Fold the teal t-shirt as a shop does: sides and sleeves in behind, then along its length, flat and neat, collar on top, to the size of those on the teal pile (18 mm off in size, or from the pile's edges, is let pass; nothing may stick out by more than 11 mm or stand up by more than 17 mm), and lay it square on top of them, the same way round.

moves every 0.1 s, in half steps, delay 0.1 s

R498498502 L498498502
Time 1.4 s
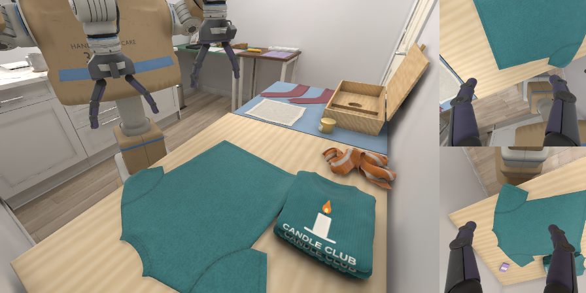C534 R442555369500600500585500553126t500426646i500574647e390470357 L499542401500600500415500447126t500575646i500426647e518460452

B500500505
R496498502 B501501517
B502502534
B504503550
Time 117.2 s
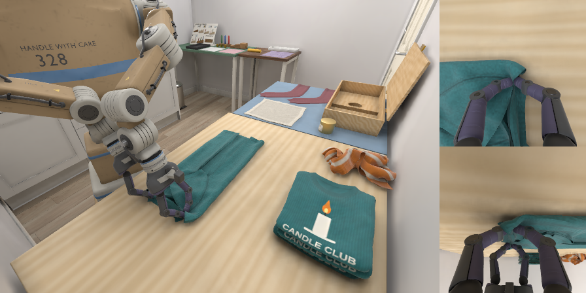C534 R450613356548583471556497583002t500489643i500507642e379527346 L476612338537590479444504417001t500510643i500493642e462521398

R504502508i500473484 L504502508t500491497i500512495
R504502508 L505502510t500488495i500516493
Rt500521490 Lt500485493i500520490
R502502506 L504502508t500482491i500523487
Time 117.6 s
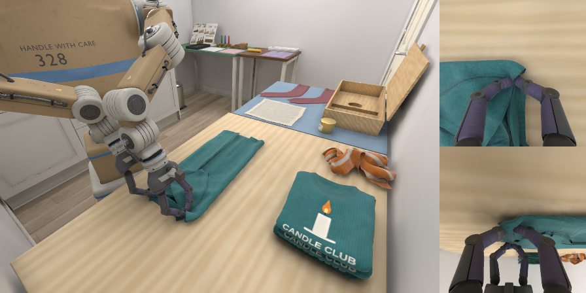C534 R451613357548583471556497583001t500489643i500507642e380527346 L476612339537590479444504417000t500510643i500493642e464521398

R502502506 Lt500479489i500526484
Rt500521489i500472483 Lt500478489i500528483
R500502504
Lt500478488i500529482
hold
R500500504
hold
R500502504
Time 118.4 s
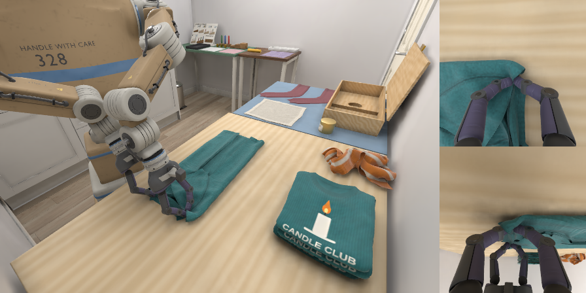C534 R451612358548583471556497583001t500489643i500507642e380527347 L476612339537590479444504417000t500509644i500493643e464521398

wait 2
R500498502 L502500506
R500494504 L502494506
R500484504 L502484506
R502474504502502498500 L502474506500502500500
R502464504 L500466506t500483492i500523488
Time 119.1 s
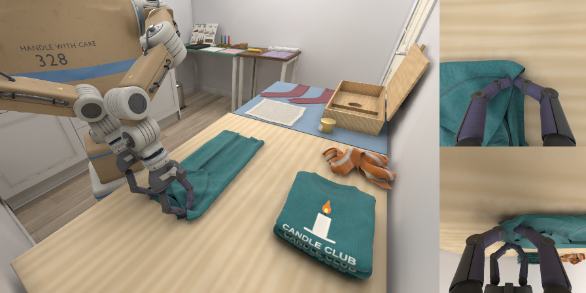C534 R451611358548583471556496583001t500489643i500507643e380526346 L477611340537591479444504418000t500509644i500493643e466518398

R500462506 L500462504500502500500t500489495i500515493
R500460506500502500500 L502460506500502500500t500492497i500511496
R502458506502502500500 L502460506
R504460508502502500500t500521488 L502460506502502500500i500512495
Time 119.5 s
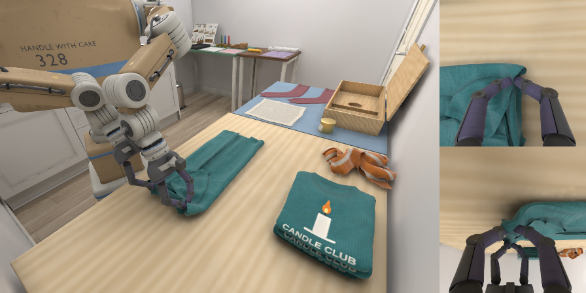C534 R452603359548583471557495582001t500490643i500507643e380522345 L477603340536591478442504419001t500510644i500493644e470512399

R504460508502502498500i500471482 L502460506502504500500t500490496
R505460510 L502460508
R505460510502502498500 L503460510500502500500
R505462512e508476502 L505460510500502500500i500513495
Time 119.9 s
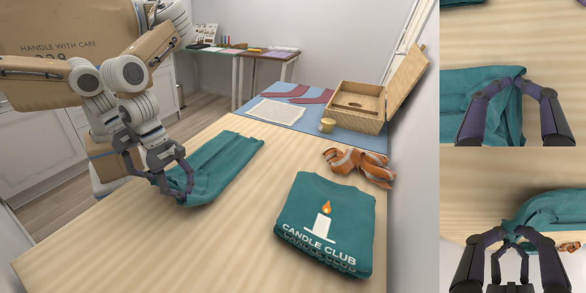C534 R453595360549583472558493581001t500490643i500507643e382518346 L478595341536591478440504420000t500510645i500492644e473507400

R505462512502502498500e508476504 L505462510500504500500
R507462514e510476507 L505462512500504500500
R509462515502502498500 L507462514t500489495i500513494
R507468514 L505466512500502500500
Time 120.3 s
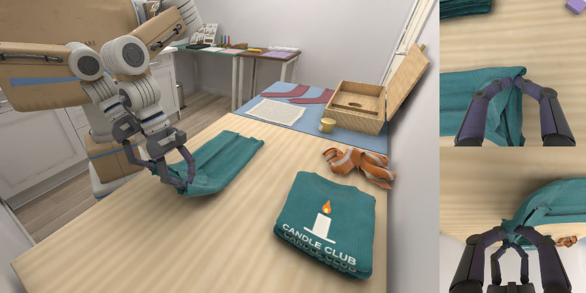C534 R455588363549583473558491581001t500490643i500507643e384513347 L479588343535591477438504421000t500510645i500493644e478501402

R505472512 L505472510500504500500e510478507
R503480510 L504480508e504480504
R502486506502500498500 L502486506e498480502
R500492502 L498492504e492492496
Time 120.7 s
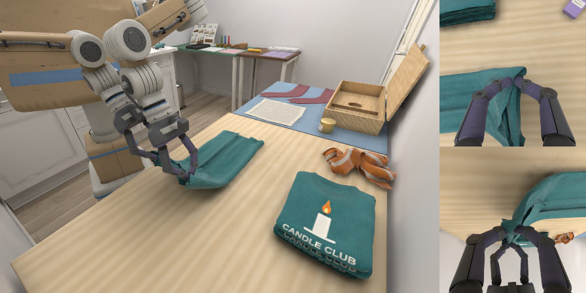C534 R457583365550583473559491580001t500490643i500507643e385511348 L481583345535591476437504423000t500510645i500493644e479496404

hold
hold
hold
hold
hold
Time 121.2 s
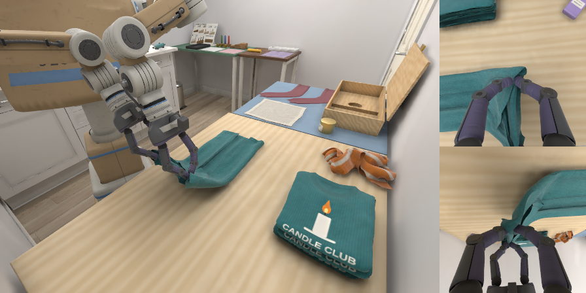C534 R457583365550583474559489580001t500490643i500507643e385511348 L481583345535591476437504423000t500510645i500493644e479496403

R496496502
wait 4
B499502502
B496511508
L498496502 B491523517
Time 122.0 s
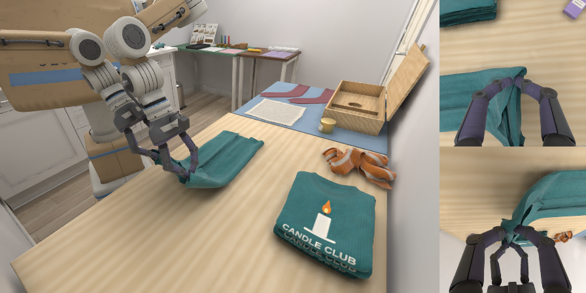C534 R458583366551582475558489581001t500490643i500507643e386511349 L482583347535591477438504422000t500510645i500493644e481496406

B487535526
B483544532
B481549535
L498498502 B481551537
